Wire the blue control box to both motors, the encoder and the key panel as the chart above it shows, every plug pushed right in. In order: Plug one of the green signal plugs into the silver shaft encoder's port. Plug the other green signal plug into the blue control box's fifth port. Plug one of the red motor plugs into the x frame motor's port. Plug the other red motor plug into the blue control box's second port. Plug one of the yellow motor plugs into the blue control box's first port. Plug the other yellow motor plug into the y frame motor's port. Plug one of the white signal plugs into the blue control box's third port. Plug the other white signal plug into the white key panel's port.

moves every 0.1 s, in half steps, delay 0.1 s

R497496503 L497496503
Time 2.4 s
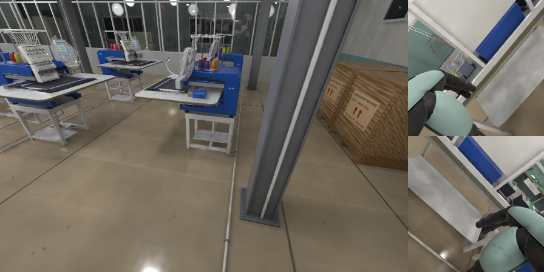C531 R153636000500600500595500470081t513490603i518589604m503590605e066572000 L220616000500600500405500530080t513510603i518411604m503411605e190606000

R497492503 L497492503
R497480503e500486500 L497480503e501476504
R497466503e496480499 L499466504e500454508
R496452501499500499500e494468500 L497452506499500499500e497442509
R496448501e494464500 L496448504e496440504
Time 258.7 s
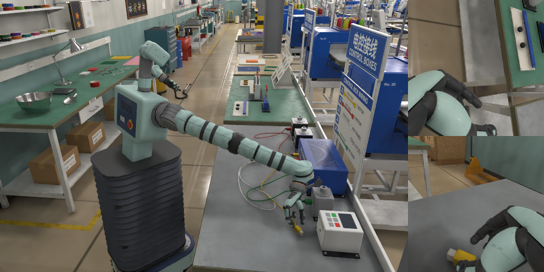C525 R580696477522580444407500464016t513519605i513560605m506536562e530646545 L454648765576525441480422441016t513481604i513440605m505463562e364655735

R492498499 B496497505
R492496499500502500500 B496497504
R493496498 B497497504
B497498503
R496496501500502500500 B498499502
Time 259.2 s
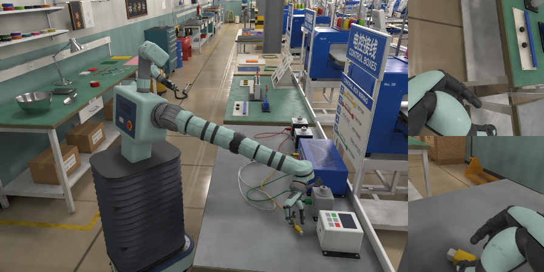C525 R581696477522580444407500464016t513519605i513560605m506536562e531647548 L451648763577525442481422441016t513481604i513440605m505463562e362655732

B499499501
R496496501
hold
hold
hold
hold
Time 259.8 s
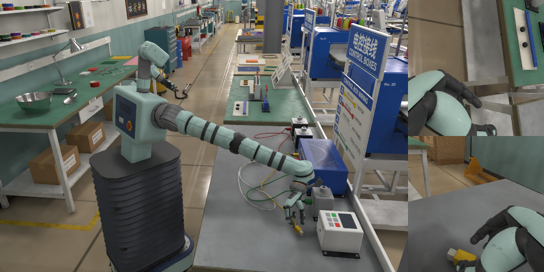C525 R580697477522580444407500464016t513519605i513560605m506536562e531647547 L451649762578525442481422441016t513481604i513440605m505463562e361655731

R499496499
R500494497500502497500
R502492496502502493500e493488471
R503490497503504492500e486478459
R497486500503504492500e480468441
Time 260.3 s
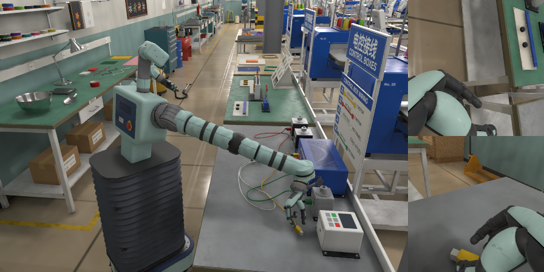C525 R581696477523580444406502465016t513519605i513560605m506536562e530645543 L451649762578525442481422441016t513481604i513440605m505463562e361655731

R488482505502506493500e473458436
R478474511502506496500
R463476519500506500500
R453474523500508503500
R445476525500508506500
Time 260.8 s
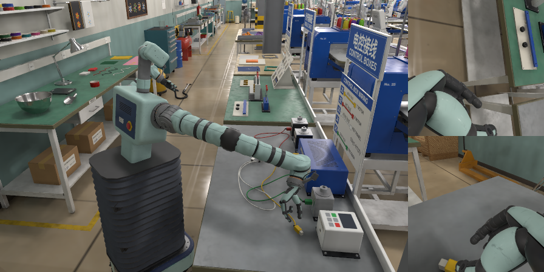C525 R576691480523579443405507470016t513519605i513560605m506536562e522633526 L451649762578525442481422441016t513481604i513440605m505463562e361655731

R445478525499508508500
R449480521499506508500
R461486513498504507500
R478490506498504504500
R491496502
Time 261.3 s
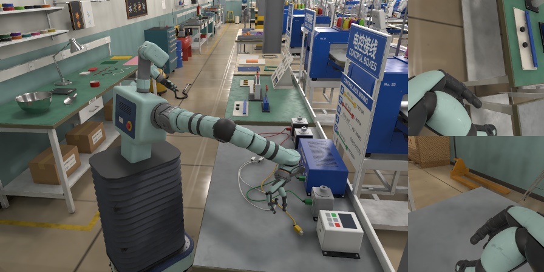C525 R564687485517579440403501474016t513519605i513560605m506536562e516620519 L451649763578525442481422441016t513481604i513440605m505463562e361655731

R497498500
hold
hold
B498498503
B490490512
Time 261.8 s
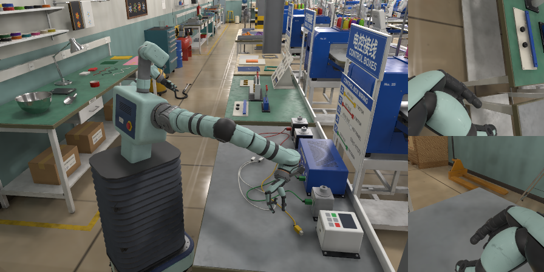C525 R564687485515579440403500475016t513519605i513560605m506536562e516619519 L451649762578525442481422441016t513481604i513440605m505463562e361655731

B479480525
B471473535
B471472536
B477477528
B487488515
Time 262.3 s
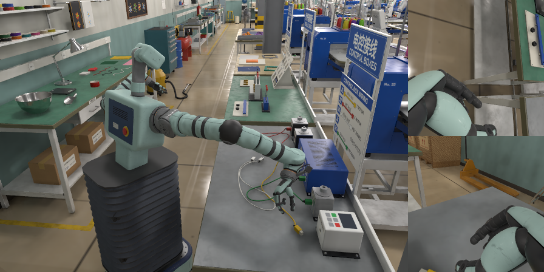C525 R573687483522579443406501465016t513519605i513560605m506536562e522619514 L431647747583525451487422438016t513481604i513440605m505463562e347655711

hold
hold
hold
hold
hold
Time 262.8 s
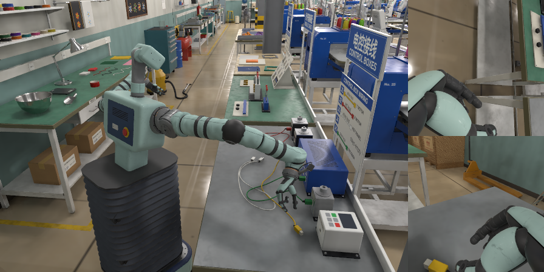C525 R575686486522578442407500464016t513519605i513560605m506536562e524620513 L429649748584525452488422439016t513481604i513440605m505463562e344655705

hold
hold
hold
hold
R502502493
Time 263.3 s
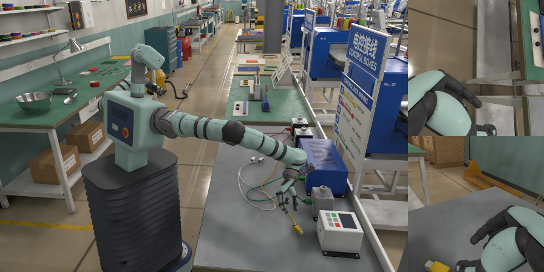C525 R575687485522579442407500464016t513519605i513560605m506536562e524620513 L429649747584525452488422439016t513481604i513440605m505463562e344655705

R507510483
R513522475
R519530470
R519536473
R516538478
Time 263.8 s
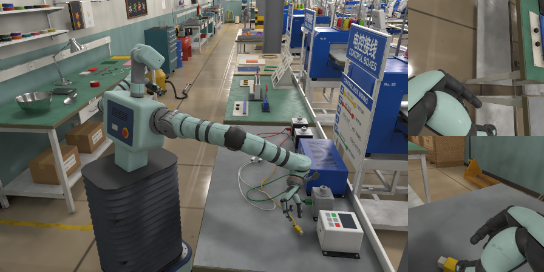C525 R579692479522579443407500464016t513519605i513560605m506536562e525626515 L429649747584525452488422439016t513481604i513440605m505463562e344655705

R507534486
R500528494
R499520499
R499510499
R497504500
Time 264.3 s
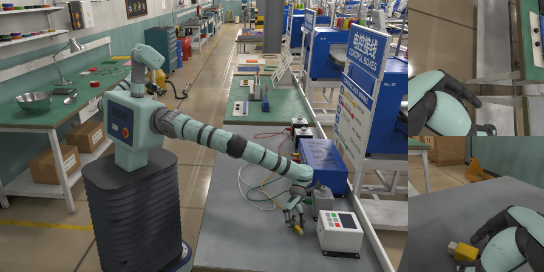C525 R580701477522579443407500464016t513519605i513560605m506536562e527637519 L429649747584525452488422439016t513481604i513440605m505463562e344655705

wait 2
Rt500503500i500498500
Rt500506500i500495500
hold
Rt500505500i500495500
Rt500505500i500495500
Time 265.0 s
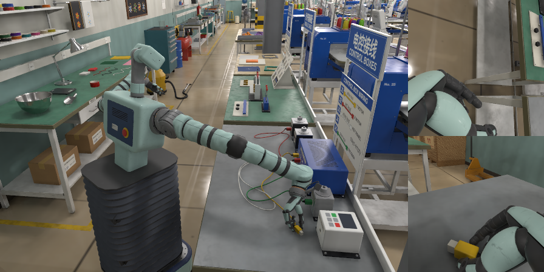C525 R580701477522579442407500464010t513524605i513556605m506536562e527637519 L429649747584525452488422439016t513481604i513440605m505463562e344655705

Ri500495500
Rt500505500i500495500
Rt500504498i500495498
Rt501512496i502488496m500500498
Rt502519492i504482492m500500497
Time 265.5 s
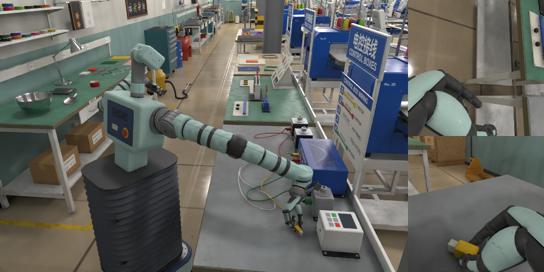C525 R580701477522579442407500464005t513527605i513552606m506536562e527637519 L429649747584525452488422439016t513481604i513440605m505463562e344655705

Rt502520492i503482492
Rt502520492i503481492m500500497
Rm500500497
Rt502519493
Rt504518493i496481491m500500497
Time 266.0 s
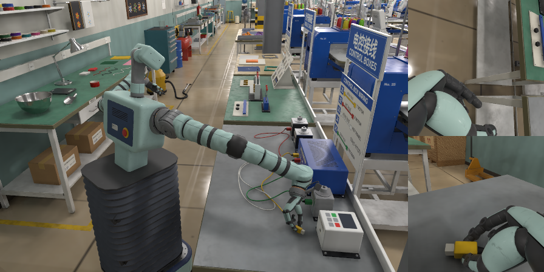C525 R580701477522579442407500464001t512530604i521550605m506537558e527637519 L429649747584525452488422439016t513481604i513440605m505463562e344655705

Rt508517494i493482491
hold
Rt508513496i501486495m500500499
Rt500506498i501496499m500500501
Rt496502499i502500500
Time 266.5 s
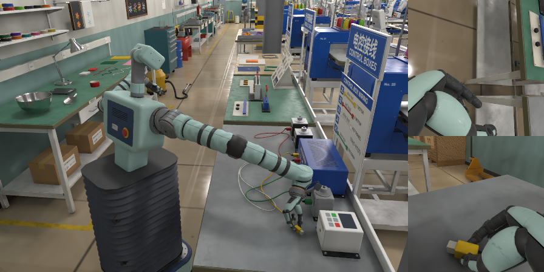C525 R580701477522579442407500464003t512528604i515551605m506537555e527637519 L429649747584525452488422439016t513481604i513440605m505463562e344655705

Rt496501499i502501500
Rt497500499i501501500
Rt498499499i501502499
Rt500493500i501506500m500500501
Rt502489501i498509500m500500504
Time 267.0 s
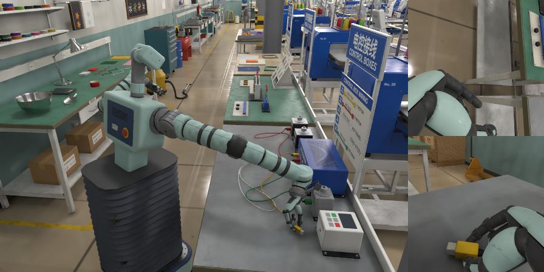C525 R580701477522579442407500464005t508528603i518554605m506537556e527637519 L429649747584525452488422439016t513481604i513440605m505463562e344655705

Rt504490501i497507500m500500505
Ri497503500
Rt503498500i497500500m500500503
hold
Ri498500500
hold
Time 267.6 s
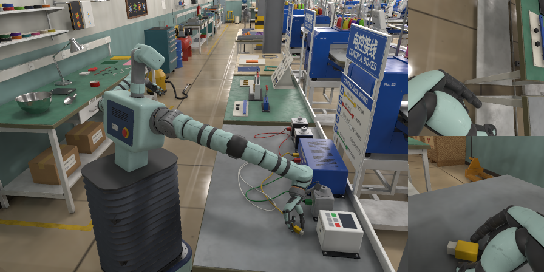C525 R580701477522579442407500464019t512518604i513561605m506536562e527637519 L429649747584525452488422439016t513481604i513440605m505463562e344655705

hold
R497496500499494499500t500503501i500496500
R496498498499488499500t500504501i500495500
R495498497499480499500t500501500i500499500
R495496497497474497500t500506499i500494499
R495496497496478498500t500502500i500499500
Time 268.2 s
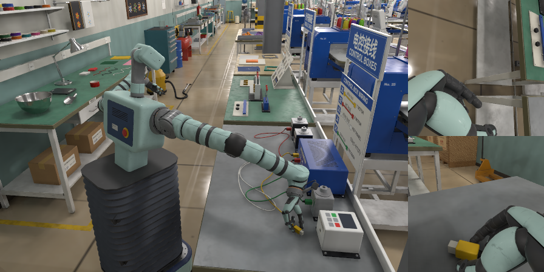C525 R580702477530578444412500453015t513520605i513558605m506536562e525634515 L429649747584525452488422439016t513481604i513440605m505463562e344655705

R496498498497484500500
R497498500500492500500
hold
hold
Rt500503500i500497500
Rt500506500i500495500
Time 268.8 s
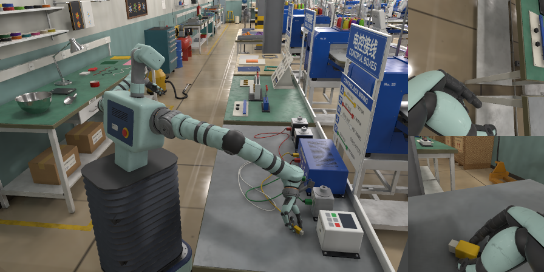C525 R580702476536577446417500445012t513522605i513557605m506536562e523629512 L429649747584525452488422439016t513481604i513440605m505463562e344655705

Ri500494500
Rt500506500i500494500
Rt500502499i500498499
Rt500508497i501492497m500500499
Rt501514495i502486495m500500497
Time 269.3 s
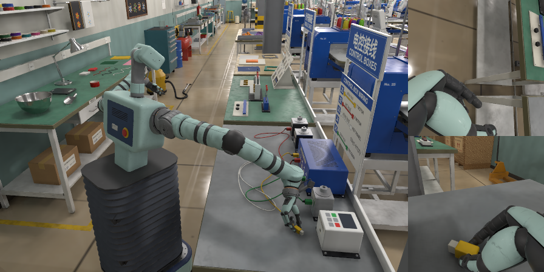C525 R580701476535577446417500445005t513527605i513552606m506536562e523629512 L429649747584525452488422439016t513481604i513440605m505463562e344655705

Rt502518493i503483493
Rm500500497
Rm500500497
hold
Rm500500497
hold
R497494500
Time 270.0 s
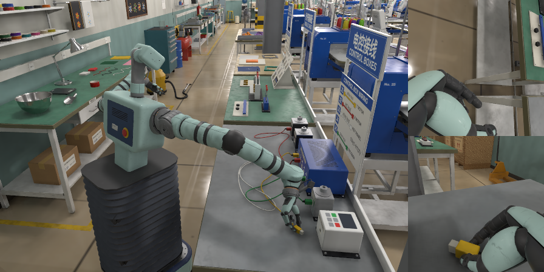C525 R580702476535577446417500445003t513528604i513551605m506537557e523629512 L429649747584525452488422439016t513481604i513440605m505463562e344655705

R497482500i503483494m500500498
R493464501
R481436506501500499500
R466416516503498497500m500501498
R457412536507496496500
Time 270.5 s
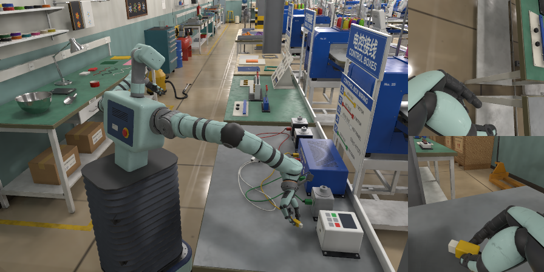C525 R578692478537577447417501444003t513528604i513551605m506537554e522621511 L429649746584525452488422439016t513481604i513440605m505463562e344655705

R452424558513496494500
R464450577519494491500
R480476587522492489500
R499492589523490487500
R510498590523490487500
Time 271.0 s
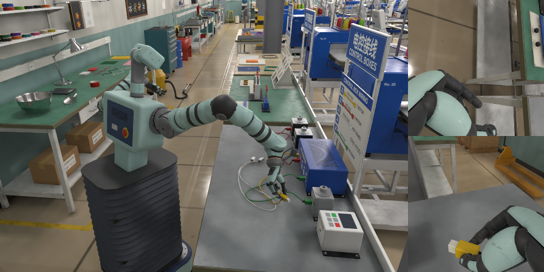C525 R570678497547579461422517440004t513528604i513551605m506538553e515595514 L429649747584525452488422439016t513481604i513440605m505463562e344655705

R516498590523490487500
R516498590525490486500
R514498592525490486500
R515498593525488486500
R516498590525488486500
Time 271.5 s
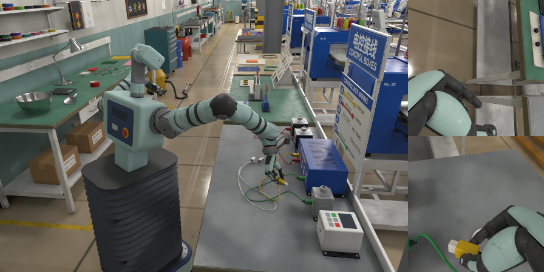C525 R574679520559579481430537439004t513528604i513551605m506538553e514594514 L429649747584525452488422439016t513481604i513440605m505463562e344655705

R516498590525490486500
R514500592522490486500
R517500592522488486500
R516500590524488484500
R516498590524488484500
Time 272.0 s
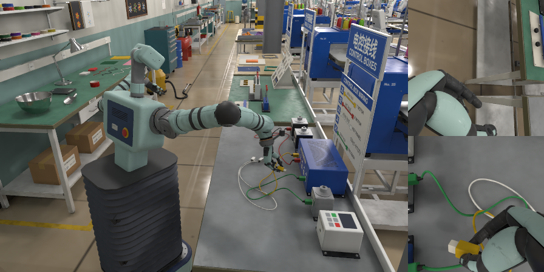C525 R578679546569572503442558442004t513529604i513551605m506538553e518601513 L429649747584525452488422439016t513481604i513440605m505463562e344655705

R516498590525488486500
R516500590525490486500
R516500590524490484500
R516500590524488484500
R516500590524488484500
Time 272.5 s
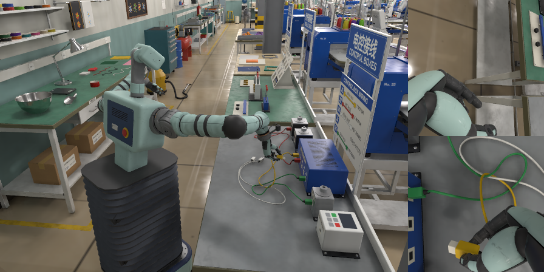C525 R584679575577558527458578453003t513529604i513551605m506538553e524615515 L429649747584525452488422439016t513481604i513440605m505463562e344655705

R516500590524488484500
R516500590522488486500
R516500590522490486500
R516500590524490484500
R516504590524488484500
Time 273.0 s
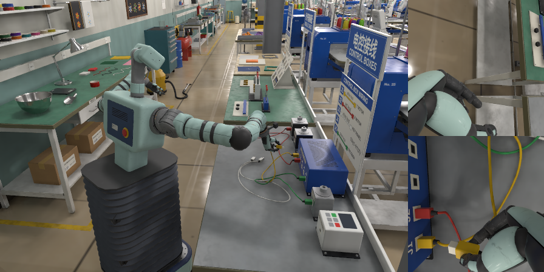C525 R589679601580540545473591468003t512529604i513551605m506538553e531630523 L429649747584525452488422439016t513481604i513440605m505463562e344655705

R520510589524488484500
R527516588524488484500
R537528587524488484500
R546536585524490484500
R552538577522490486500
